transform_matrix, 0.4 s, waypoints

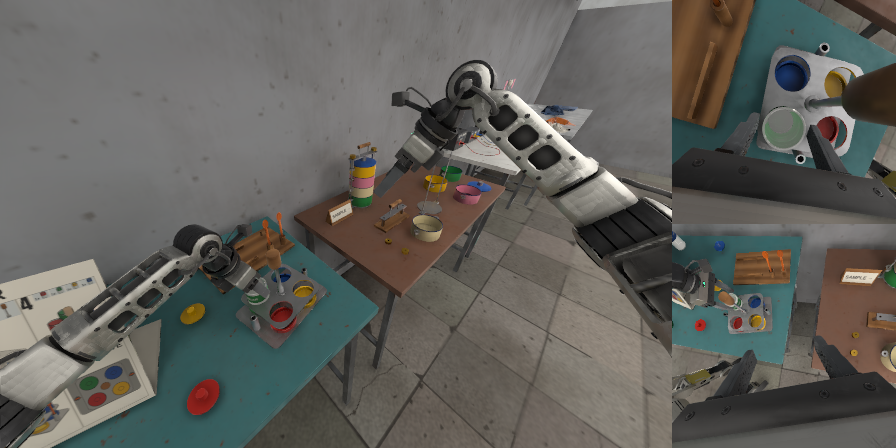R 531 -227 345, 31 40 -86, 78 -63 -2, 80. L 531 100 92, 24 -26 -94, -74 -67 0, 67. Base. Camera 125 -20 560, 78 -18 -60, -23 -97 0
right matrix: 0.551 0.775 0.309 0.531 0.662 -0.631 0.405 -0.227 0.509 -0.018 -0.861 0.345; gripper: 0.080
left matrix: 0.629 -0.740 0.238 0.531 -0.692 -0.673 -0.262 0.100 0.354 0.001 -0.935 0.092; gripper: 0.067
base: 0.000 0.000 0.000

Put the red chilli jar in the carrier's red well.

right matrix: 0.551 0.775 0.309 0.531 0.662 -0.631 0.404 -0.227 0.509 -0.018 -0.861 0.345
left matrix: 0.623 -0.745 0.236 0.519 -0.697 -0.667 -0.264 0.142 0.354 0.000 -0.935 0.163; gripper: 0.080
